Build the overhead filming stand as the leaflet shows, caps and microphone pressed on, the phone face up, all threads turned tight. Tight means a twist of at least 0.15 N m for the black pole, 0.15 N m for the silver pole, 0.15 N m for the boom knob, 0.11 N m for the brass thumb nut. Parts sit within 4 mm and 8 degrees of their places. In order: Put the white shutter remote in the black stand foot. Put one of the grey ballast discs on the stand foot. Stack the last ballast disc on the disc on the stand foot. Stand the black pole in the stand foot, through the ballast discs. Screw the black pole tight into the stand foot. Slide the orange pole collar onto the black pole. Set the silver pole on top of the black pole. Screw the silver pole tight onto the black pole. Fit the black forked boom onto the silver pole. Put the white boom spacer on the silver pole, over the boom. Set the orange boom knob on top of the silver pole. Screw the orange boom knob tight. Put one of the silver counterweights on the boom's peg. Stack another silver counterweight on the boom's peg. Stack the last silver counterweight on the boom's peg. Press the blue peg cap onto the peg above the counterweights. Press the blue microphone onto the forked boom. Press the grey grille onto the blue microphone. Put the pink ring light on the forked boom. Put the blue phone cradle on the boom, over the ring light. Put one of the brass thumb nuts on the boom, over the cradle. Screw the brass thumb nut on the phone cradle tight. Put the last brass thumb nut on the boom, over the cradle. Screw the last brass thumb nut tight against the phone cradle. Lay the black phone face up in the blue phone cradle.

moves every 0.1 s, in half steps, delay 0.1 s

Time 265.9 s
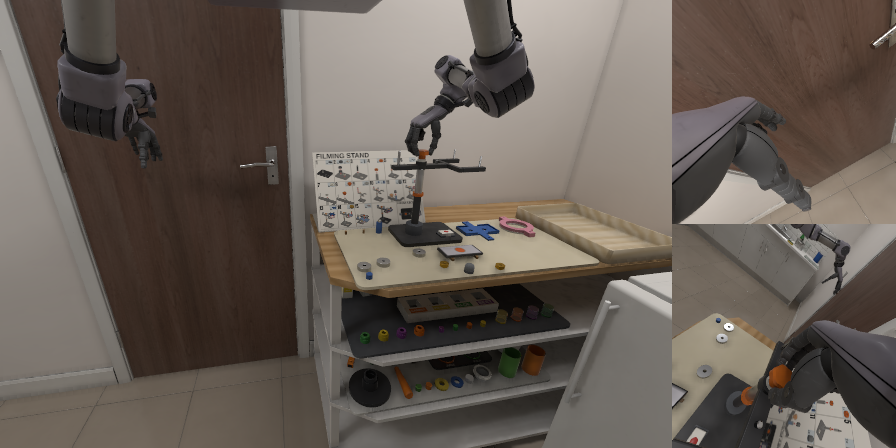C522 R573537501500600500402500483031t515522624i522567626m505569625r489540565l473538559e591493429 L359545499500600500518500402096t515512623i526395624m505394625r484394622l460398603e397503402

R498500501502534499500i499493498r500500497
R498500501502566499500t501513498r500500497l500500498
R498498501500588500500l500500498
R500498503501598502500r500500497l500500498
R500500503503602500500
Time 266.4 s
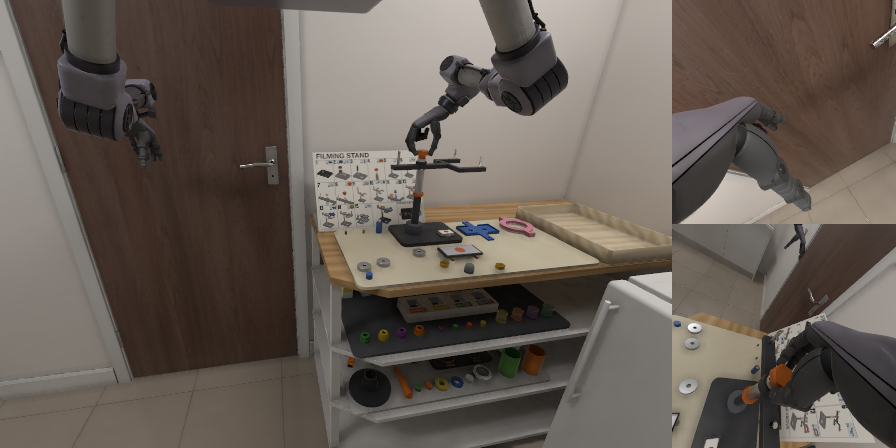C522 R573537501501600499405501532031t514522624i522567626m505569625r489540561l473538555e599491418 L359545499500600500518500402096t515512623i526395624m505394625r484394622l460398603e397503402

R500500503503602500500t502513497r500501497l500501498
R500500503503600500500
R500500503501600502500
R500498503500600500500r500501498l500501498
R501498502500602500500
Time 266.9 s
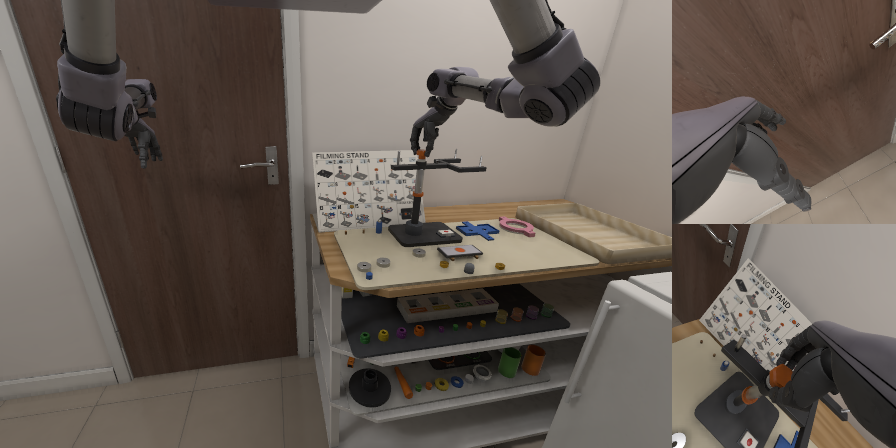C522 R572537501499600500467500594031t514523624i522567626m505569625r488541557l473539553e601494401 L359545499500600500518500402096t515512623i526395624m505394625r484394622l460398603e397503402

R501498502502596499500
R501498502500584497500
R501498502499554498500t505512498r500501500l500501499
R503498500499520498500
hold
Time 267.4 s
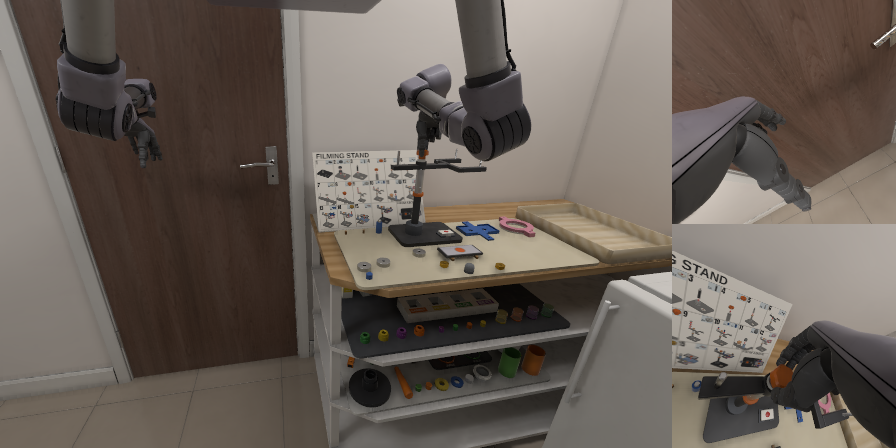C522 R572537502499600500533500594031t513523624i522567626m505570625r488543556l472540551e576511400 L359545499500600500518500402096t515512623i526395624m505394625r484394622l460398603e397503402

hold
Rt506515497i499491498m500492498
R503500500499504498500t507524493i499487496m500488496r500500501l500499501
R503500500499516498500t507529491i499484495m500486495
R503500500499528498500m500486495r500500499
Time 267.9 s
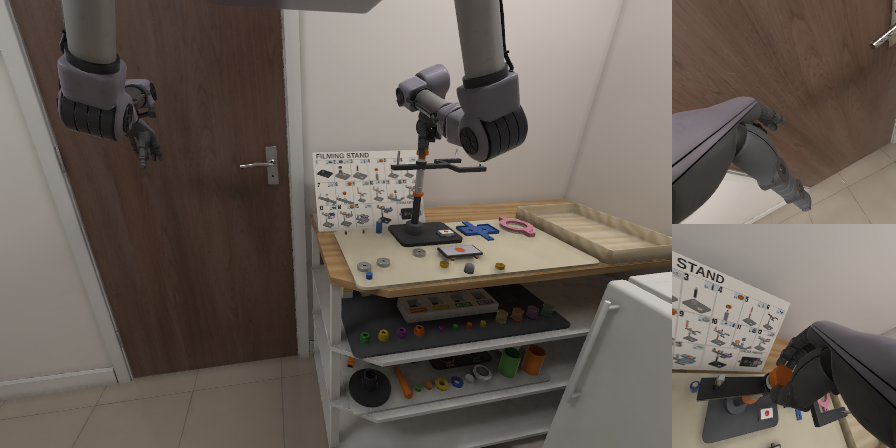C522 R572537502500600500537500593030t513523624i522567626m505569625r488543557l472540551e573511401 L359545499500600500518500402096t515512623i526395624m505394625r484394622l460398603e397503402

R503498500500534500500t507529491r500500499l500501499
R503498500500536500500
R502500499499538498500
R502498499499536498500
R502498499500522500500
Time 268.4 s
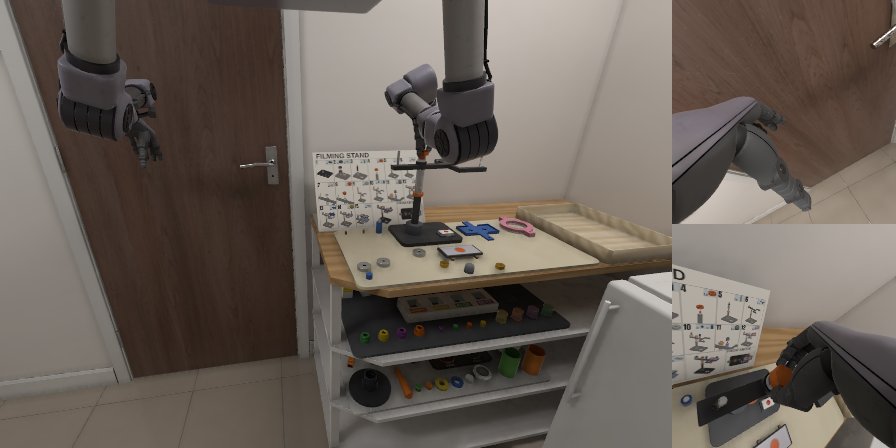C522 R572537502500600500562500579029t512524624i522567625m505569625r488543556l472541551e564514404 L359545499500600500518500402096t515512623i526395624m505394625r484394622l460398603e397503402

Rt510529490
hold
R503500497499502498500
hold
R502498499
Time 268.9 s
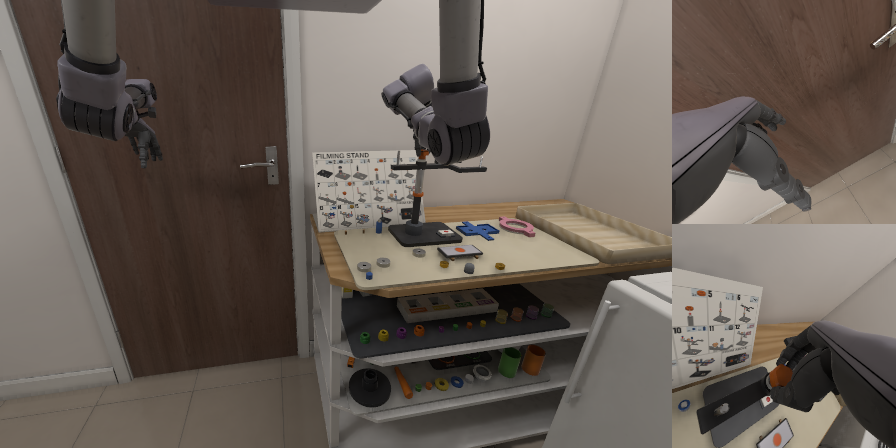C522 R572537502500600500566500575029t513524624i522567626m505569625r488543556l472541550e562514405 L359545499500600500518500402096t515512623i526395624m505394625r484394622l460398603e397503402

Rt507522494i499488497m500489496
Rt503508499i500496499m500496499
Rt500499500i500501500m500501500
hold
Ri500501500m500501500
Rt501500500
R502496499t500498500i500502500m500503500
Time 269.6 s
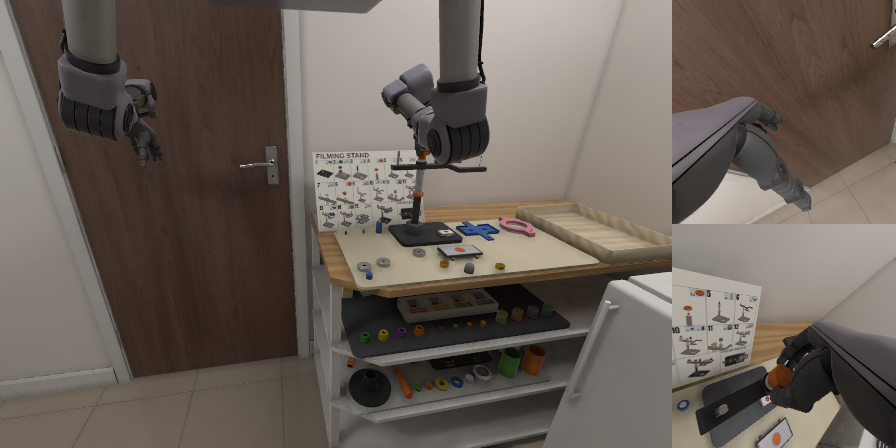C522 R573537502500600500567500575034t513521624i523570626m505571626r488543556l472541550e561514405 L359545499500600500518500402096t515512623i526395624m505394625r484394622l460398603e397503402

R500472497t501494500i501507500m500506500r500499503l500499502
R495448491500498500500t502491500i501512499m500509500r500499505l500499504
R478448466500484500500t502491500i501512499m500510500r500499505l500499504
R460468438498468501500i501507500r500499506l500499505
R448514414498458501500m500503500r500499505l500499504
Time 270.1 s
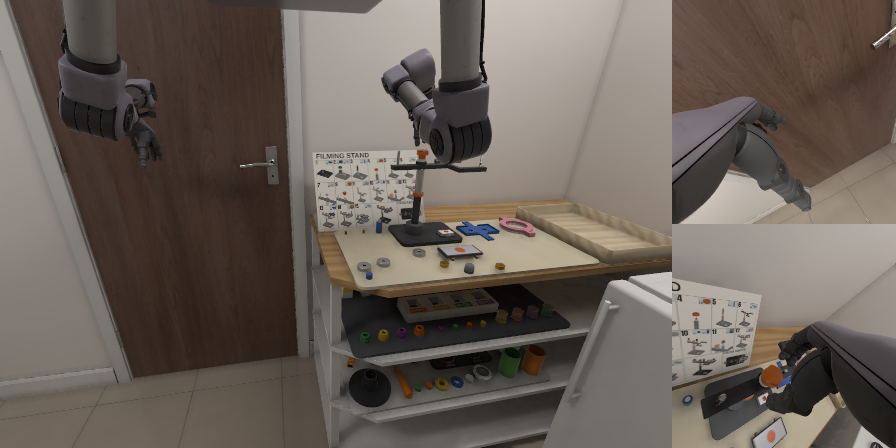C522 R569527495500600500558500581056t515512624i524583625m505582626r488541561l473539555e562515401 L359545499500600500518500402096t515512623i526395624m505394625r484394622l460398603e397503402

R443552407500452500500r500499504l500499504
R442580410500450500500r500499503l500499503
R446592418498450501500
R450602429500450503500
R454608437500448503500
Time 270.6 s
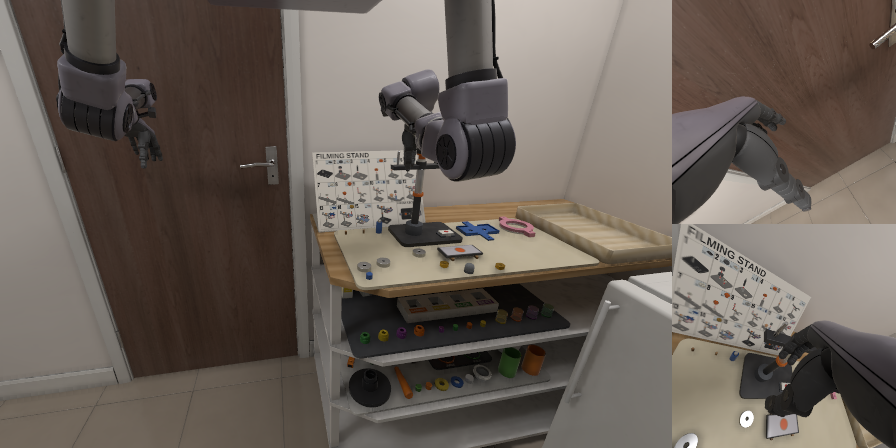C522 R554547473501600500517500599057t515510624i524583626m505583626r489540566l473538559e555514369 L359545499500600500518500402096t515512623i526395624m505394625r484394622l460398603e397503402

R458612439501450502500
R456616440501450502500
R458614442500450500500
R458618442498450501500
R465614451500458503500
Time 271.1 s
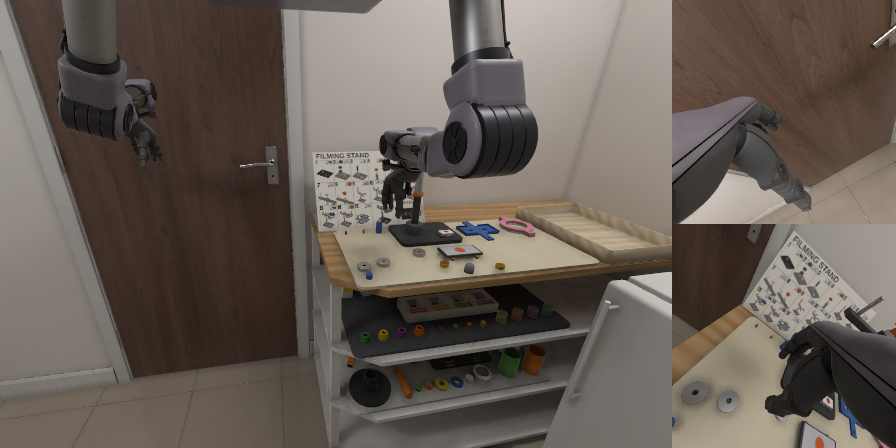C522 R544574459501600500476500597057t515510624i524583626m505583626r489540566l473538560e553510357 L359545499500600500518500402096t515512623i526395624m505394625r484394622l460398603e397503402

R474610465501468502500
R484592480500482500500
R492570491
R499540496
hold
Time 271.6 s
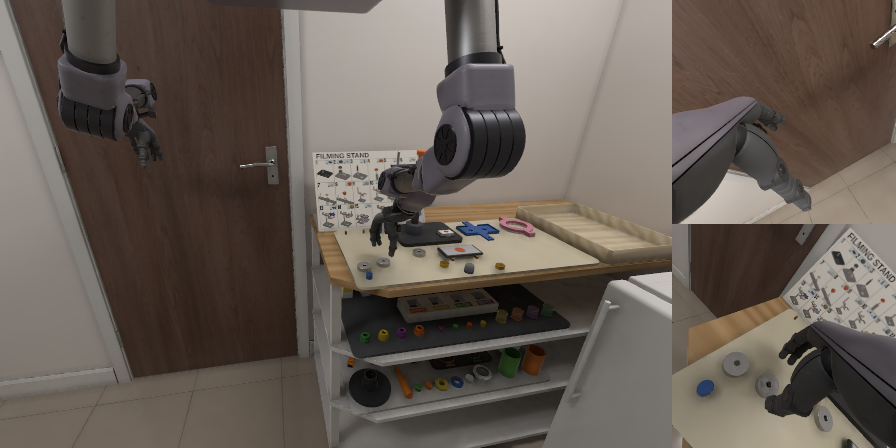C522 R539598452500600500457500590057t515510624i524583626m505583626r489540566l473538560e551511360 L359545499500600500518500402096t515512623i526395624m505394625r484394622l460398603e397503402

hold
hold
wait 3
R500514500
R500528500
R500536503
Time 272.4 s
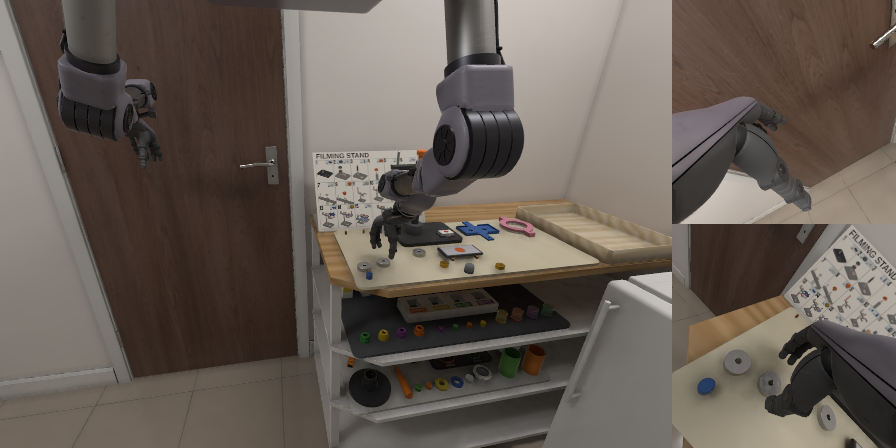C522 R539600452500600500457500590057t515510624i524583626m505583626r489540566l473538560e550512361 L359545499500600500518500402096t515512623i526395624m505394625r484394622l460398603e397503402

R500534503
R500526500
R500518500
hold
hold
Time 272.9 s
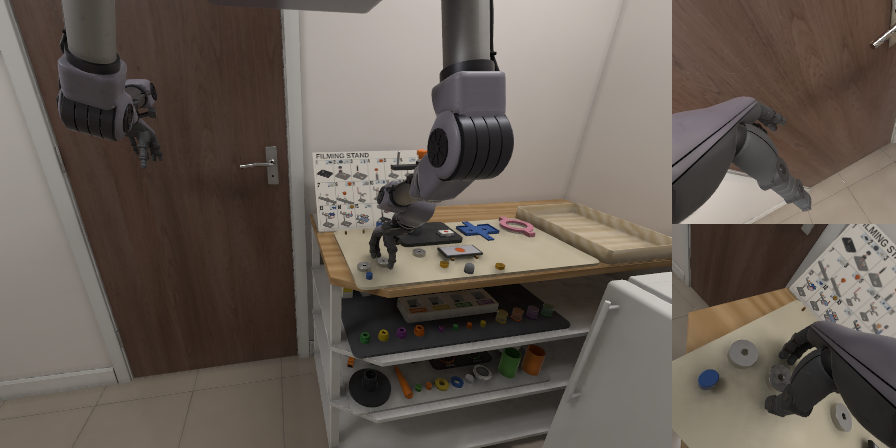C522 R539607452500600500457500590057t515510624i524583626m505583626r489540566l473538560e550513365 L359545499500600500518500402096t515512623i526395624m505394625r484394622l460398603e397503402

hold
Rt500502500i500499500m500498500
Rt500505500i500496500m500494500
Rt500505500
Rt500505500i500496500m500494500
Rt500504500i499495500m500494500
